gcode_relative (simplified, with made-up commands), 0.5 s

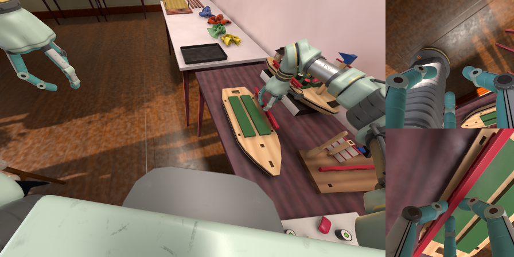R 624 -270 113, 0 0 -100, -27 96 0, 21, tips 0 -12 147, 18 12 147, -19 11 148. L 370 395 358, 0 -1 -100, 96 29 -1, 46, tips 0 31 146, 26 -15 147, -27 -15 147. Base. Camera 99 11 585, 58 8 -81, 14 -99 0

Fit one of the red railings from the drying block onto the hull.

T1 G91 G1 X-1.5 Y-0.1 Z-11.3 A-2.0 B-0.2 C1.4 S6.3
